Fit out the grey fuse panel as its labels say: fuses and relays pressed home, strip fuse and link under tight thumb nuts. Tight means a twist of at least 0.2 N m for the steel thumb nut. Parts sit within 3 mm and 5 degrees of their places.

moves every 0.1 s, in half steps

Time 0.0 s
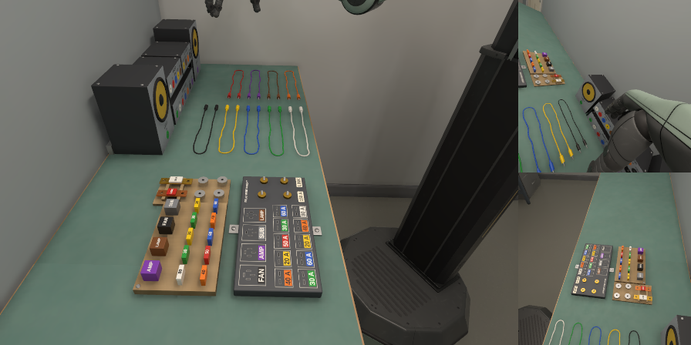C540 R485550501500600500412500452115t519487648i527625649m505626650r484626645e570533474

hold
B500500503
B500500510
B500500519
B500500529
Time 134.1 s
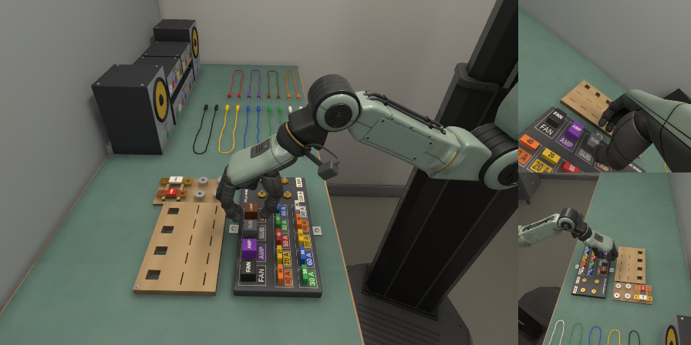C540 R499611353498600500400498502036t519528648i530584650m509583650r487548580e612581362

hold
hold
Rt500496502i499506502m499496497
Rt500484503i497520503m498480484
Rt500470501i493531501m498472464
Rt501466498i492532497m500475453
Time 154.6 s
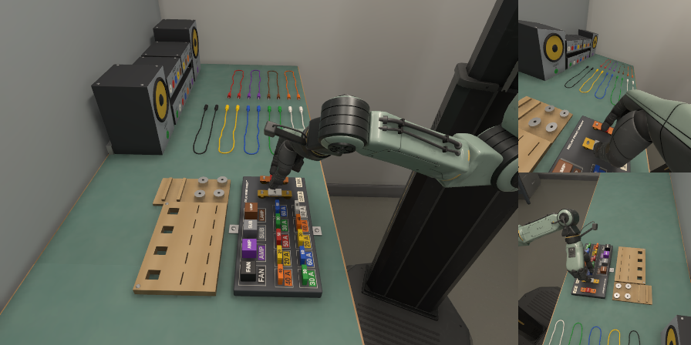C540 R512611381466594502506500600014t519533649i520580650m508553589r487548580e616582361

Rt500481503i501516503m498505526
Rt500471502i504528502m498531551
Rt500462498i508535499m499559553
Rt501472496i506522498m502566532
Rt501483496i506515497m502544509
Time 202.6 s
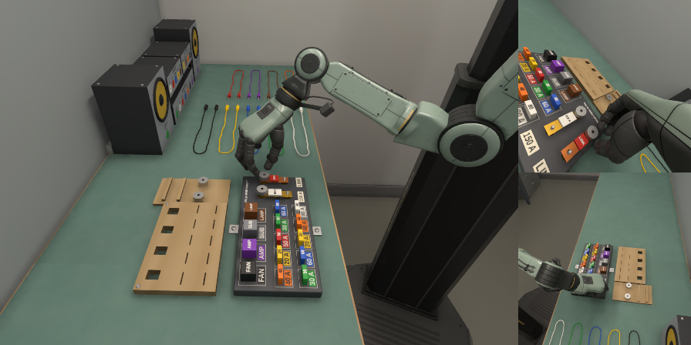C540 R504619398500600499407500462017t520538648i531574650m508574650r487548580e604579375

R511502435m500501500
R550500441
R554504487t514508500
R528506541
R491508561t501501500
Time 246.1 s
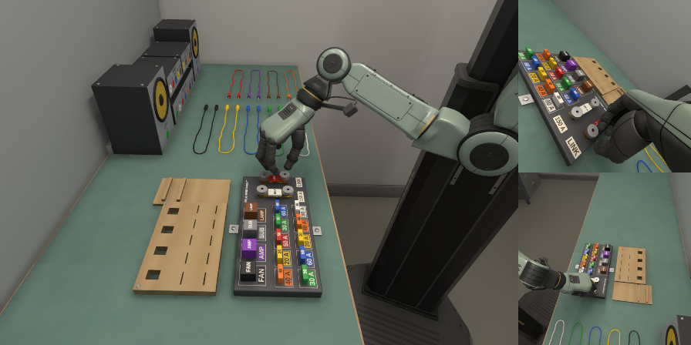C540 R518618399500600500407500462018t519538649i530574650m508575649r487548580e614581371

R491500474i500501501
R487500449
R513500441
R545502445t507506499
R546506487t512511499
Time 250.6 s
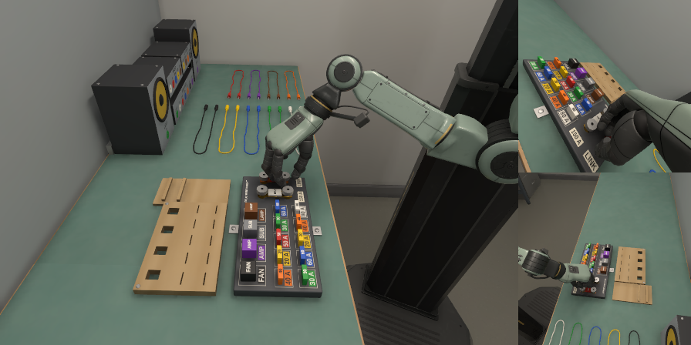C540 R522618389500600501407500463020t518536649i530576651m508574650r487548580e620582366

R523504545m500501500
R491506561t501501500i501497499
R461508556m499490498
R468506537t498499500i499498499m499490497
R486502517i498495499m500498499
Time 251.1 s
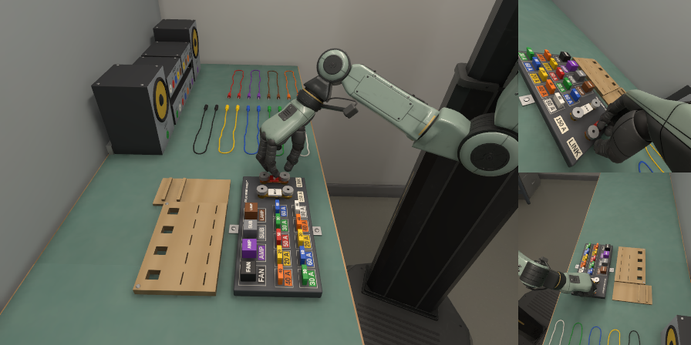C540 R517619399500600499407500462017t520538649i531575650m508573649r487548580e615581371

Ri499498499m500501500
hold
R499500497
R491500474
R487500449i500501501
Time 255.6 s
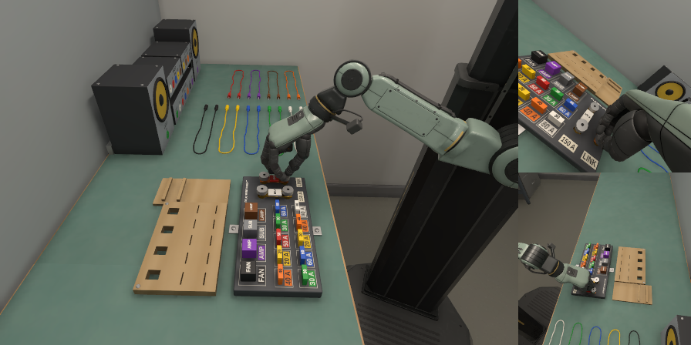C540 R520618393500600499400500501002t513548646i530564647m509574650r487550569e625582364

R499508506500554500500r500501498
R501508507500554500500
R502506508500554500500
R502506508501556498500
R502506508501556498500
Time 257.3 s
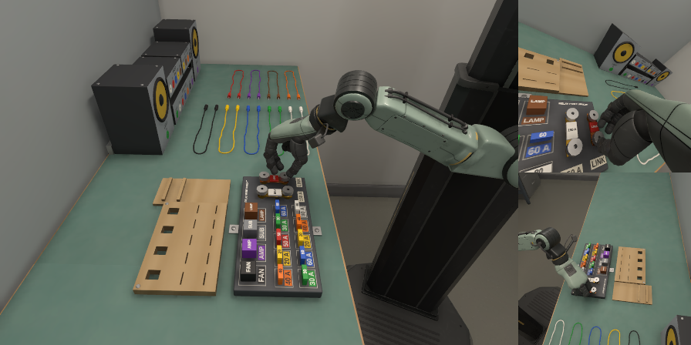C540 R520618394500600500425500566023t519538647i532581650m508580650r487548579e628583362

Rt507481504i499500500r500501502
R500502496t502493502
R503490499t497503500i500497500
R502472501500498500500t496504499i500500499m500502500
R502446497500492500500t497500499i500505500m500505500
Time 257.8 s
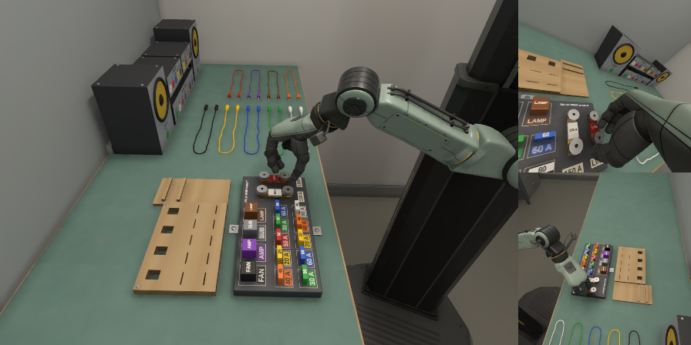C540 R520615393500600500424500565031t520530649i531580650m508581650r487548580e627583362

R506428485500484500500t499494499i500509500m500509500
R510424474500468500500t499491500i500511501m500510500
R513428464498452499500t500490500i500511500m500511500
R517436457498444499500t500489500i500511500m500511500
R519444454500444500500t500491500i500509500m500509500
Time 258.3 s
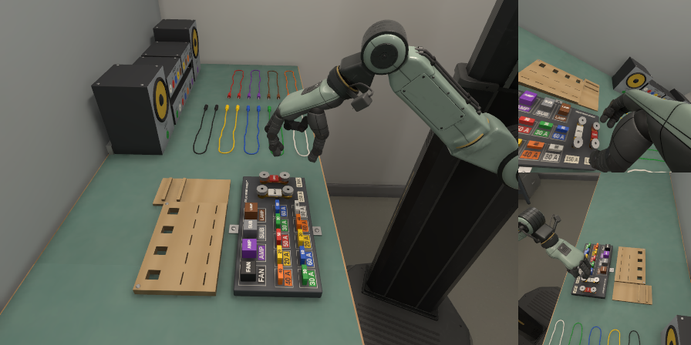C540 R524596384500600500405500531062t519516649i531597650m508597650r487548580e626583363

R519452454500450500500t500494500
R518458455498458499500
R515468465498470499500
R510478474498482499500
R506488485498490499500
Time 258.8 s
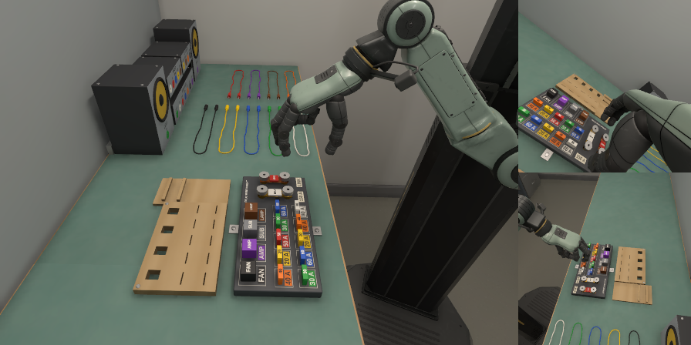C540 R528586375499600500400499502069t519512649i531600650m508600650r487548580e624582363

hold
hold
R500500500
hold
hold
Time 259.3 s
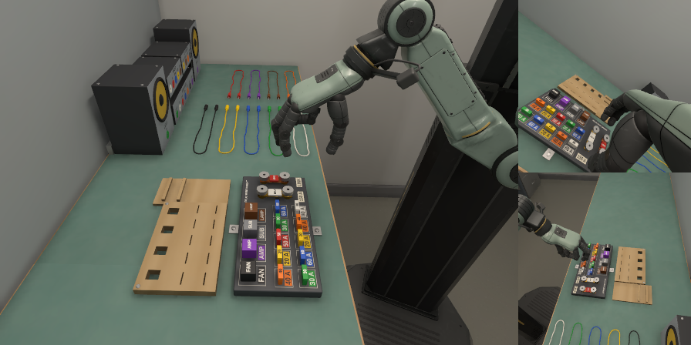C540 R528586374500600500400500501069t519512649i531600650m508600650r487548580e624582363

hold
hold
hold
hold
hold
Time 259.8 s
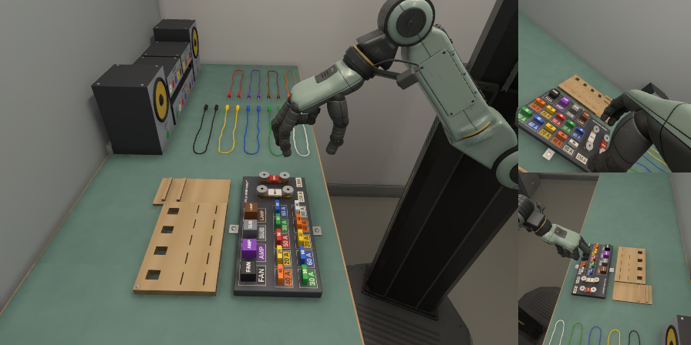C540 R528586374500600500400500501069t519512649i531600650m508600650r487548580e624582363

done
